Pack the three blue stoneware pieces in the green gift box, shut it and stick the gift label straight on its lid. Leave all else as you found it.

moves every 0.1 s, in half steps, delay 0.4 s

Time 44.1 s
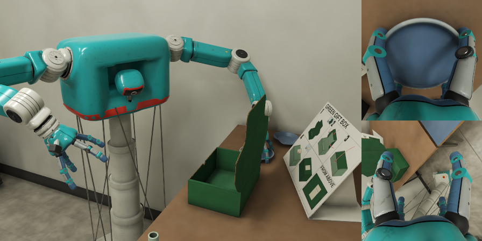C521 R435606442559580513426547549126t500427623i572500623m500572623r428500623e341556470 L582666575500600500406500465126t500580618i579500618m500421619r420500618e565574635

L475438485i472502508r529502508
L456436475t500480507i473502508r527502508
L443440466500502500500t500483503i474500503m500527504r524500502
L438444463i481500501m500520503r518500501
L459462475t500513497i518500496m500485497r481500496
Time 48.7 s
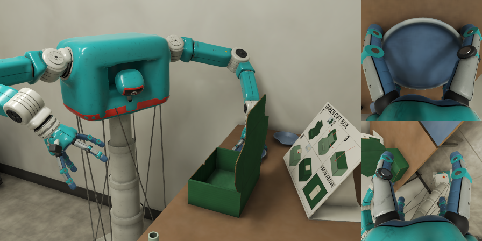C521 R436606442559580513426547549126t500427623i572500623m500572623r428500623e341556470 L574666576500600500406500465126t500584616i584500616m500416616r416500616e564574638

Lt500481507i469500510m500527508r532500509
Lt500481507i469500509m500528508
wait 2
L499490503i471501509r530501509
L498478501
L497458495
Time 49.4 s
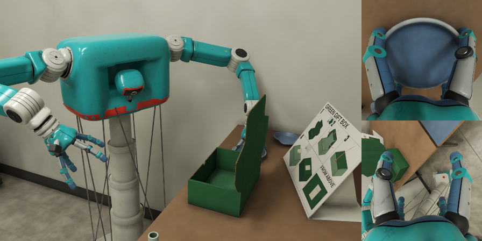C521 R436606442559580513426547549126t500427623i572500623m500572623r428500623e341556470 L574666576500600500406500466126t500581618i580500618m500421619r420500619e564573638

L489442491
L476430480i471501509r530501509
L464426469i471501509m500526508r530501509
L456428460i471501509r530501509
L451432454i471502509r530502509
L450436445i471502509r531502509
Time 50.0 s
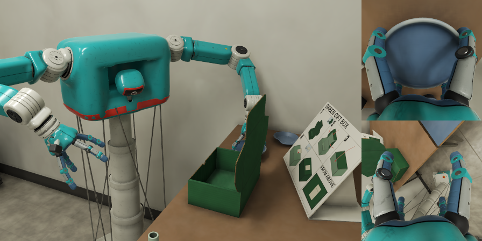C521 R436606442559580513426546549126t500427623i572500623m500572623r428500623e341556470 L573660576500600500406500465126t500581618i580500618m500421619r420500619e565569640

L451444436500502500500i471502509r531502509e503488444
L454458430i471502509r530502509e500496430
L458470422i470502509r530502509e496504420
L459484416i470502509r530502509e491512416
L463490414i471502509r531502509e485512411
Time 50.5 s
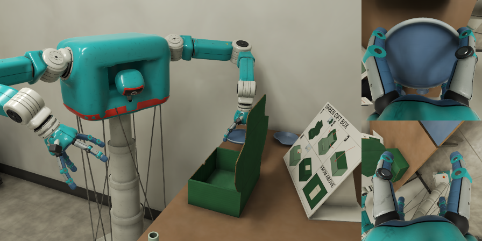C521 R436606442559580513426547549126t500427623i572500623m500572623r428500623e341556470 L563642566500600500406500465126t500581618i580500618m500421619r420500619e566563634

L463492411500502500500i471502509r531502509
L463494411i470503509r531503509
L464496413i470503509r530503509
L468498418498500501500i470503509r530503509
L474498438i470503509r531503509
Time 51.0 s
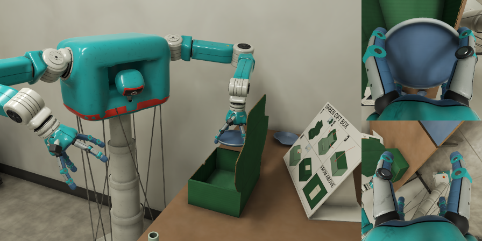C521 R436606441559580513426546549126t500427623i572500623m500572623r428500623e341556470 L550634542500600500406500466126t500581618i580500618m500421619r420500619e565564613

L483496461i470503509r530503509
L493496483i470503509m499525508r530503509
L498496497i470503509r530503509
Li470503509m499525508r530503509
Li470504509m499525508r530504509
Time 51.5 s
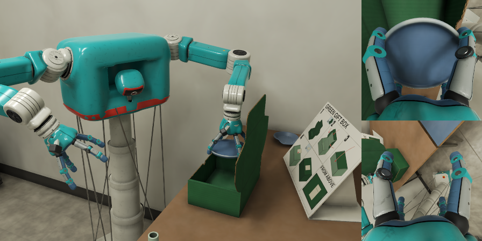C521 R436606441559580513426547549126t500427623i572500623m500572623r428500623e341556470 L542634522499600500406500466126t500581618i580500618m500421619r420500619e557568591

L500498500i470504509m499525508r530504509
L509506496i470504509m499525508r530504509
L519520492499502498500i470504509m499525508r530504509
L519538492i470504509m499525508r530504509
L513554494i470504509m499525508r530504509
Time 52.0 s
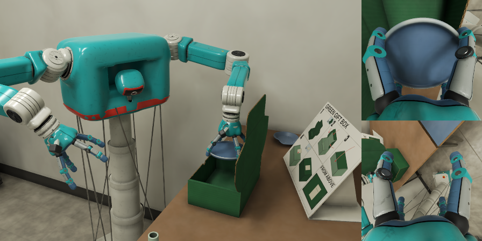C521 R436606441559580513426547549126t500427623i572500623m500572623r428500623e341556470 L541634518500600500406500467126t500581618i580500618m500421619r420500619e555568589

L506564498t500482507i470504509m499525508r530504509
L501568502i470504508m499525507r530504508
L498568501i470504509m499525508r530504509
L498562501i470504508m499525507r530504508
L498546501i470505508m499524507r530505508
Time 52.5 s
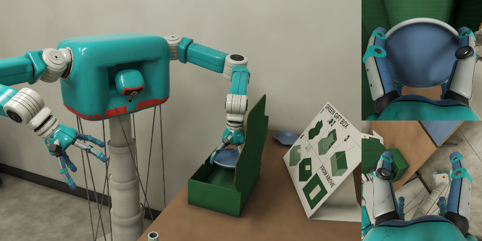C521 R436606441559580513426547549126t500427623i572500623m500572623r428500623e341556470 L544641516500600500405500467126t500581618i580500618m500421619r420500619e553572587

L498532504i470505508m499524507r531505508
L498518501i471505508m499524507r530505508
L498514501t500481507i471505509m499524508r530505509
L500508500i470505509m499524508r530505509
L498502501i470505509m499523508r530505509
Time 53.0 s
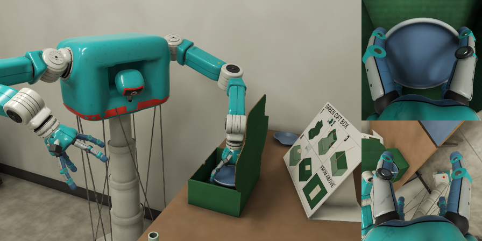C521 R436606441559580513426546549126t500427623i572500623m500572623r428500623e341556470 L545661516500600500405500468126t500581618i580500618m500421619r420500619e548582585

L499502503i470505509m499524508r531505509
Li471505509m499524508r531505509
Li471505509m499524508r531505509
Li470505509m499523508r531505509
L500496500500500500500i470505509m499523508r531505509
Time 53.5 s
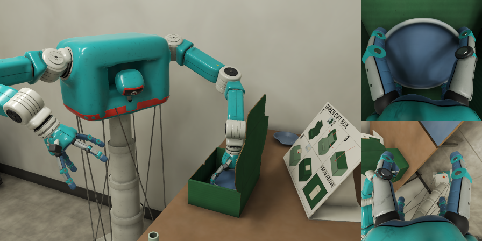C521 R435606442559580513426547549126t500427623i572500623m500572623r428500623e341556470 L545665516500600500405500468126t500581618i580500618m500421619r420500619e547584584

Li470505509m499523508r531505509
Li470505508m499523507r531505508
Li470505508m499523507r531505508
L498496501i470505508m499523507r531505508
Li470505508m499523507r531505508
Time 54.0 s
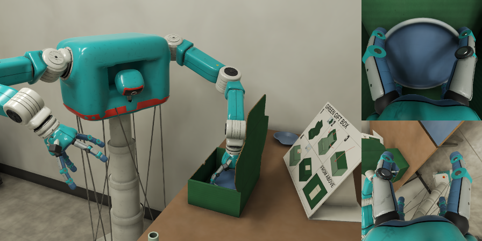C521 R436606442559580513426547549126t500427623i572500623m500572623r428500623e341556470 L545665516500600500405500468126t500581618i580500618m500421619r420500619e547584584

Li470505508m499522507r531506508
Li470506508m499522507r531506508
Lt499482506i472503509m499521507r529503508
L498498501500500500500t500492503i487502505m499510504r514502505
Lt500501500i500500501m500500501r499500500
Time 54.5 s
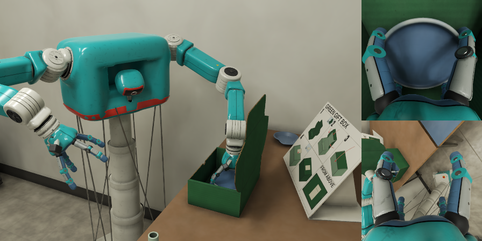C521 R436606441559580513426547549126t500427623i572500623m500572623r428500623e341556470 L545665516500600500405500468126t500581618i580500618m500421619r420500619e547584584

L498496501t500502499i501500499m500499499r499500499
Lt500503498i502500498m500498498r498500498
Lt500503498i503500498m500497498r497500498
Lt500506495i506500496m500494496r494500496
Lt500505497i507500496
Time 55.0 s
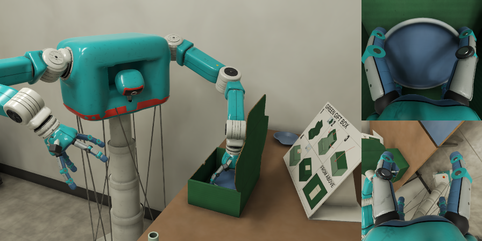C521 R436606441559580513426547549126t500427623i572500623m500572623r428500623e341556470 L545665516500600500405500468126t500581618i580500618m500420618r420500618e547584584

Lt500503498i503500498m500496497
Lm500497498
hold
L499492503i501500500
L499486503i501500500
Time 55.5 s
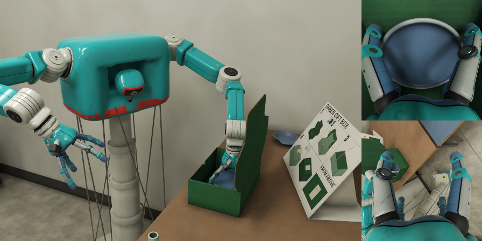C521 R436606441559580513426547549126t500427623i572500623m500572623r428500623e341556470 L545665516500600500405500468126t500587614i586500614m500415615r415500615e547584584

L499466503499500498500
L498442501
L501424502
L499414503500498500500r499500500
L500416517497494499500
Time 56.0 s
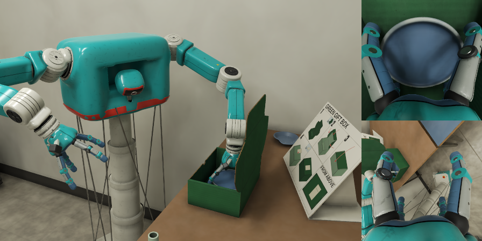C521 R436606441559580513426547549126t500427623i572500623m500572623r428500623e341556470 L545664516500600500405500468126t500589613i589500613m500412613r412500613e547584584

L503424537493486497500
L508432560489476495500
L509442581484466491500
L511450594483460490500
L511452597482460491500
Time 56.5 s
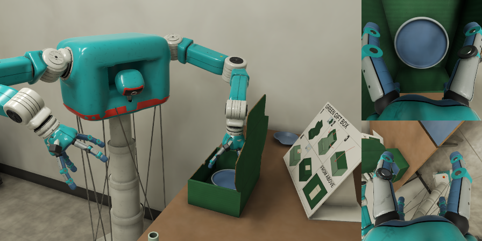C521 R436606441559580513426547549126t500427623i572500623m500572623r428500623e341556470 L545645517501600499406500466126t500589613i589500613m500412613r411500613e554573589

L514454597482460491500
L518456597482458491500
L526462594484458491500
L536470592488456494500
L547476589489456495500
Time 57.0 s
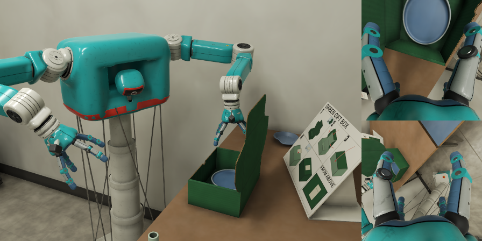C521 R436606442559580513426547549126t500427623i572500623m500572623r428500623e341556470 L548629538510598485421499439126t500589613i589500613m500412613r411500613e565562614

L554484586491456497500
L561492582493458497500
L569500576496458501500
L574506573498460504500
L576508569497460507500
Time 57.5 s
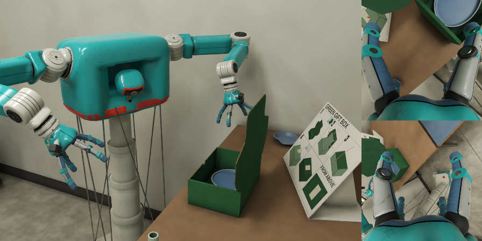C521 R436606442559580513426546549126t500427623i572500623m500572623r428500623e341556470 L557621563525594478451492413126t500589613i589500613m500412613r411500613e565554643

L579510569498460508500
L578512568500462507500
L577514566500462507500
L579518562500460510500
L582526555499460513500
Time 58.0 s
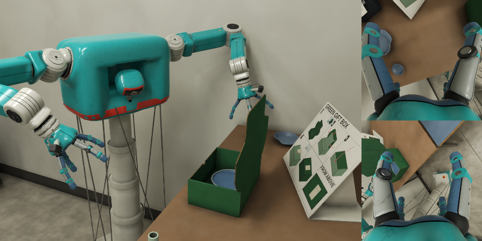C521 R436606442559580513426547549126t500427623i572500623m500572623r428500623e341556470 L577621584530594484488487402126t500589613i589500613m500412613r411500613e559547661

L583536547499460516500
L584542542498460518500e521530466
L585544539498460521500e524540457
L581540534499462520500
L571538533500466517500
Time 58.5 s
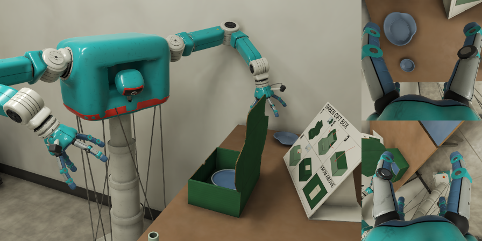C521 R435606442559580513426547549126t500427623i572500623m500572623r428500623e341556470 L598627601524597494526487404126t500589613i589500613m500412613r411500613e556546665

L556526525498474511500
L536516517499482506500
L516506509499492503500
L505500504
hold
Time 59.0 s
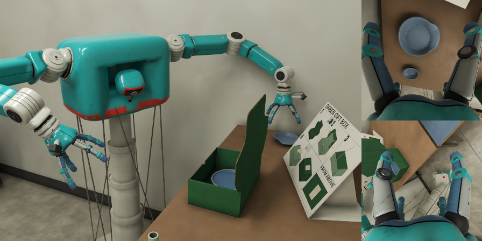C521 R436606442559580513426547549126t500427623i572500623m500572623r428500623e341556470 L620639611507600498559495420126t500589613i589500613m500412613r411500613e562558654

hold
L499500503t500498501i497500502m500501501r498500498
L499512503500498500500t500494504i493500504m500509506r506500504
L500526500501496502500i493500505m500510507r509500506
L500548500501496502500i494500504m500505504r511500507
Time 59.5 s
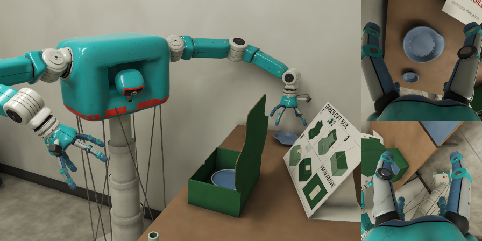C521 R436606442559580513426547549126t500427623i572500623m500572623r428500623e341556470 L625642614503600498566496425126t500589613i589500613m500412613r411500613e564562649

L500562500500496500500t500496503i496500503m500505503r506500504
L500560500500496500500t500496503i496500503r504500503
L500546500t500496503i497500502r502500501
L500536500t500498501i495500502m500504502r505500502
L500528500t500493503i486500505m500513505r513500505
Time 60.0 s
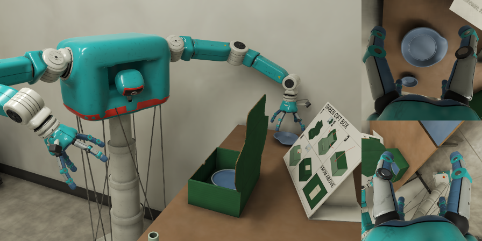C521 R436606441559580513426547549126t500427623i572500623m500572623r428500623e341556470 L625650614502600499568497426126t500583617i582500618m500419618r419500618e564567647

L500520500t500499501i499500500m500499500r499500500
L500510500i503500499m500497499
L499502503t500502499
hold
Lr499500499
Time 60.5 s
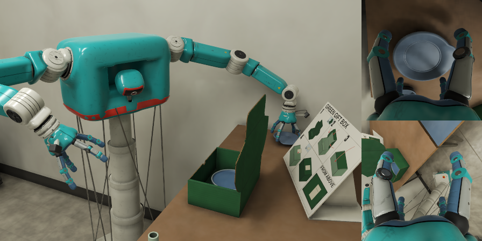C521 R436606442559580513426547549126t500427623i572500623m500572623r428500623e341556470 L625661613502600499569498427126t500578620i575500621m500425621r425500621e564576641

hold
Lt500493503i496500503m500505503r507500503
Lt500487503i488500503m500513503r512500503
Li487500503
Li487500501m500512501r511500501
Lt500499500i490500500m500510500r511500500
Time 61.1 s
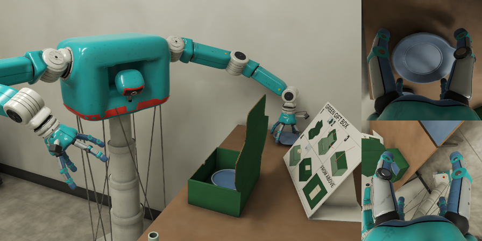C521 R436606442559580513426547549126t500427623i572500623m500572623r428500623e341556470 L625663614502600499569498427126t500578620i578500620m500422620r422500620e563577640

Li497500499m500504499r499500500
Lt500504500i502500499m500504499
Lt500499501i495500501m500503501r507500501
Lt500492503i485500502m500512502r519500502
Lt500484503i476500501m500521501r527500501
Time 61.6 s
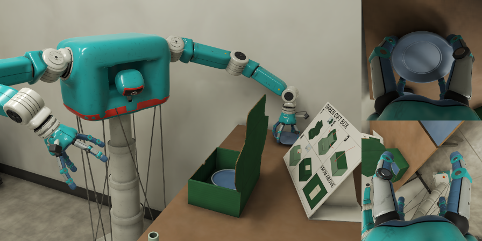C521 R436606442559580513426547549126t500427623i572500623m500572623r428500623e341556470 L625663613502600499569498427114t500566623i562500624m500438624r436500623e563577640

Li476500501m500521500r525500501
Lt500486502m500519500
Lm500517500
hold
hold
L498488501
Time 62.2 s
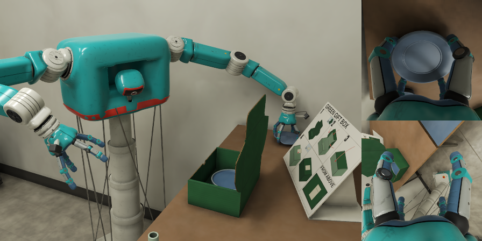C521 R436606442559580513426547549126t500427623i572500623m500572623r428500623e341556470 L625663614502600499569498427107t500566624i560500623m500445624r438500623e563577640

L497478499
L493462497500498500500
L483450497500494500500
L460446491500484500500
L437452483501476502500
L426454471501474502500i478501501r524501501
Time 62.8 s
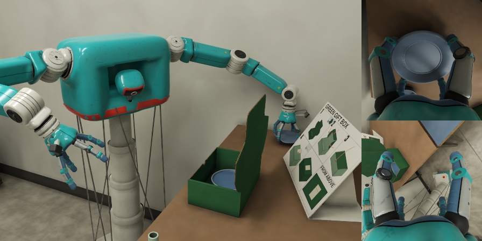C521 R436606442559580513426546549126t500427623i572500623m500572623r428500623e341556470 L625660613502600499569498427107t500566624i560500623m500445624r438500623e564576641

L425454462499472503500i478501501r524501501
L428458452499472503500i478502501r524502501
L431462446501474502500i477502501r524502501
L434468439500476500500i477502501r524502501
L437476437500478500500i477502501r524502501
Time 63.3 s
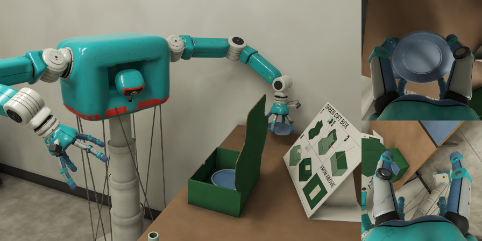C521 R436606442559580513426547549126t500427623i572500623m500572623r428500623e341556470 L613649609502600499579498439107t500566624i560500623m500445624r438500623e563562653

L436482432501478502500i478502501r524502501
L437482429501478502500i478502501r524502501
L437482429501478502500i478502501r524502501e512502460
L438484431500478500500i477502501r524502501e511502456
L438484431500478500500i477503501r524503501
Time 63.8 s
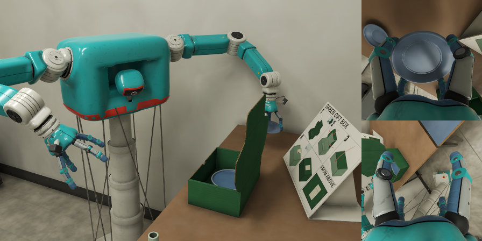C521 R436606442559580513426547549126t500427623i572500623m500572623r428500623e341556470 L593640592502600499592498461107t500566624i560500623m500445624r438500623e563556654

L438484431501480502500i477503501r524503501
L440482430500480500500i478503501r525503501
L437482429500478500500i478503501r525503501
L440484430500478500500i477503501r525503501
L442486426500478500500i477503501r524503501
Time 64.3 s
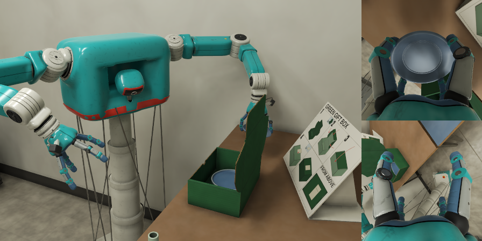C521 R436606442559580513426546549126t500427623i572500623m500572623r428500623e341556470 L576636572501600499598499480107t500566624i560500623m500445624r439500623e565557643

L448490424500478500500i477503501r525503501
L454494420500478500500i477504501r525504501
L459498416500478500500i477504501r525504501
L462500412500478500500i477504501r525504501
L463502414500478500500i477504501r525504501
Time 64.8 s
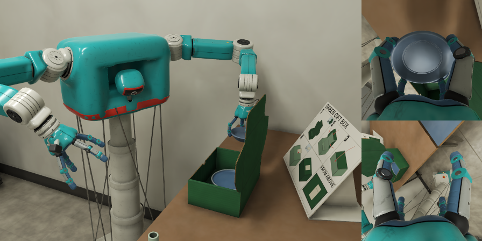C521 R436606442559580513426547549126t500427623i572500623m500572623r428500623e341556470 L562633554501600499600499499107t500566624i560500623m500445624r439500623e567561626

L464502416500478500500i477504501r525504501
L468502425500480500500i477504501r525504501
L472500439500484500500i477504501r525504501
L479498456499488498500i477504501r525504501
L486496473497492499500i477504501r525504501
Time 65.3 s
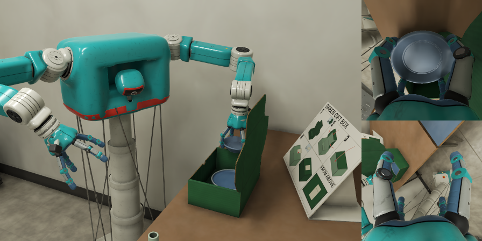C521 R436606441559580513426547549126t500427623i572500623m500572623r428500623e341556470 L550633529500600500598500522107t500566624i560500623m500445624r439500623e562566603

L493498490i477504501m500516501r525504501
L499496498500500500500i477504501r525504501
L499496503i477505501r525505501
Li477505501r525505501
L499500503i477505501r525505501
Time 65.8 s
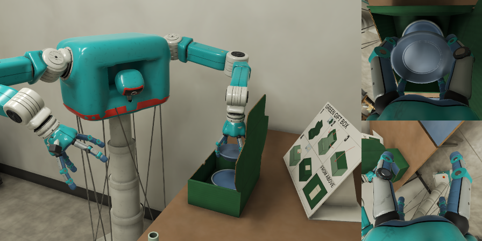C521 R436606441559580513426547549126t500427623i572500623m500572623r428500623e341556470 L544634516500600499594500533107t500566624i560500623m500445624r439500623e555568588

L499516503i477505501r525505501
L498536504i477505501r525505501
L498554504i477505501r525505501
L498562501t500485502i477505501m500515500r525505501
L499566503i477505501r525505501
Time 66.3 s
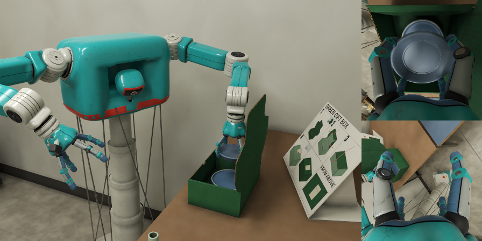C521 R436606441559580513426547549126t500427623i572500623m500572623r428500623e341556470 L544634516500600500594500533107t500566624i560500623m500445624r439500623e555569588

L498558501i477505501r525505501
L498544501t500486503i477505501m500515501r525505501
L498530501i477505501r525505501
L499520503i477505501r525505501
L499514503t500485502i477505501r525505501
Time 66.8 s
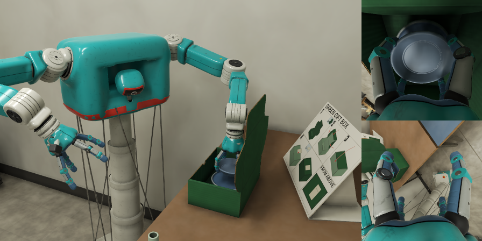C521 R436606441559580513426547549126t500427623i572500623m500572623r428500623e341556470 L544649516500600500594500533107t500565624i560500623m500445624r439500623e552577587

L498508501i477505501r525505501
L498506501i477505501r525505501
Lt500486503i477505501r525505501
L499504503i477505501r524505501
Li477505501r524505501
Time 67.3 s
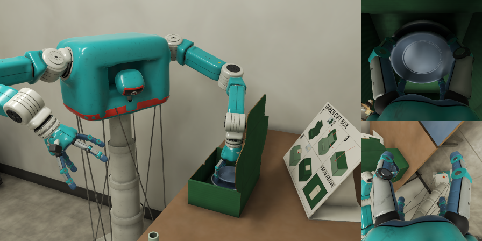C521 R436606442559580513426547549126t500427623i572500623m500572623r428500623e341556470 L544658516500600500595500533108t500566624i560500623m500445624r439500623e549582586

Lt500484503i477506501r524506501
L500496500500500500500i477506501r524506501
Lt500485502i477506501m500514501r524506501
Lt500486502i477506501r525506501
Li477506501r525506501
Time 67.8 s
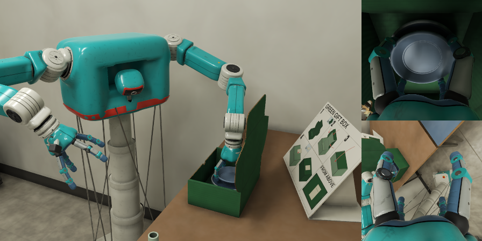C521 R435606442559580513426547549126t500427623i572500623m500572623r428500623e341556470 L544659516501600499594499533108t500566624i560500623m500445624r439500623e549582586

Li477506501r525506501
L498500501t500491502i485503502m500509501r516503502
Lt500498501i496501501m500502501r504501501
L499498503t500501500i501500500m500499500r499500500
Lt500502500i502500500m500498500r498500500
Lt500503500i503500500m500497500r497500500
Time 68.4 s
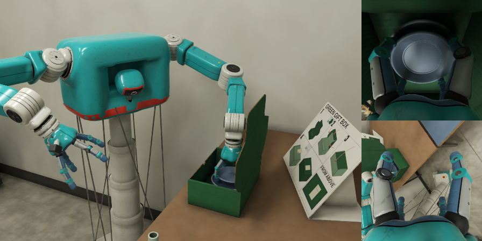C521 R436606442559580513426547549126t500427623i572500623m500572623r428500623e341556470 L544658516501600499594499533108t500566624i560500623m500445624r439500623e549582586

Lt500504499i505500500m500493500r496500500
Lt500505499i508500500m500486499r493500500
Lt500501500i506500500m500489499r495500500
hold
Lm500499500
L498496501t500499500
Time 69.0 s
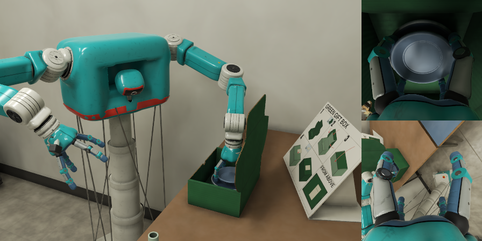C521 R436606441559580513426547549126t500427623i572500623m500572623r428500623e341556470 L544659516501600499594499533115t500570623i564500623m500441624r435500623e549582586

L498492501501500502500
L499482503
L499464503
L498442501
L498424501
L500418500
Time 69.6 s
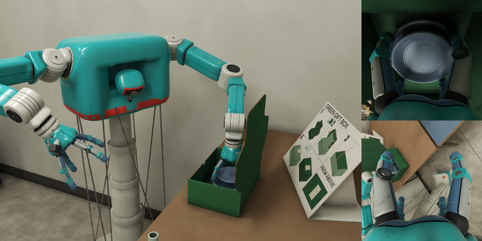C521 R436606441559580513426547549126t500427623i572500623m500572623r428500623e341556470 L544658516501600500594499533126t500571623i571500623m500429623r429500623e549581586

L500424500
L498438501
L498458501
L500472500
hold
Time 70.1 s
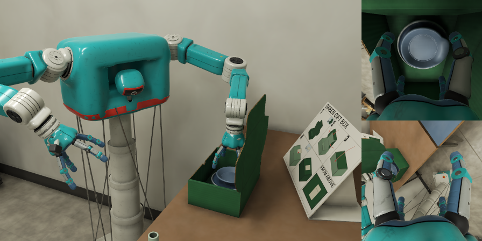C521 R436606441559580513426547549126t500427623i572500623m500572623r428500623e341556470 L544645516501600500594500533126t500571623i571500623m500430623r429500623e553573587

L498494501
hold
hold
B500500497
B500500486
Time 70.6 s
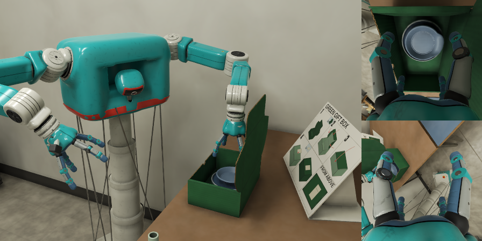C521 R436606441559580513426547549126t500427623i572500623m500572623r428500623e341556470 L544633516500600500594500533126t500571623i571500623m500430623r429500623e555568588

B499500468
R494496502 B498499455
L496496501 B498498455
R498498501 B499496465
B500495481
hold
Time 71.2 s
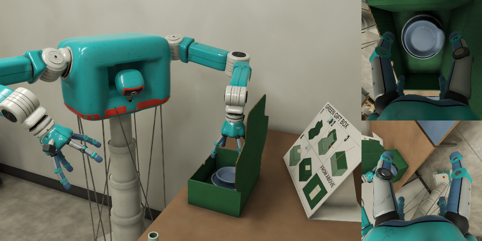C521 R433606442559580511427546551126t500427623i572500623m500572623r428500623e337556475 L543633513500600500595500531126t500571623i571500623m500430623r429500623e555568583

R502496503 L501496504
hold
hold
hold
hold
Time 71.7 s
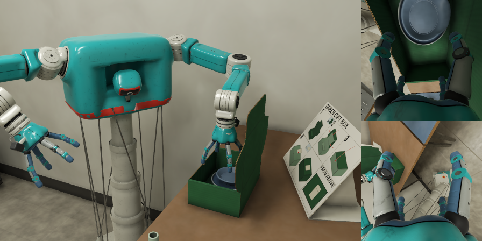C521 R415606443560580504434546559126t500427623i572500623m500572623r428500623e326556486 L534633501500600500598500519126t500571623i571500623m500430623r429500623e554568571

hold
hold
L506496515496504498500t500491500i491500500m500508500r509500500 B500500500
L514494531492510496500t500488500i488500500m500512500r513500500
L524492559487520492500t500489500i488500500m500511500r512500500
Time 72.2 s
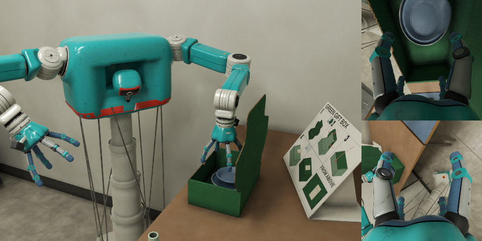C521 R415606444560580504434546559126t500427623i572500623m500572623r428500623e326556486 L533633502500600500598500519126t500571623i571500623m500430623r429500623e554568572

L536490580482526488500t500492500i490500500m500510500r510500500
L542490590483530485500t500495500i496500500m500504500r505500500
L542492597487532485500t500496500i496500500m500504500r504500500
L541494598491530484500t500504500i496500500m500503500r504500500
L542496600495528482500t500498501i487500500m500512500r513500500
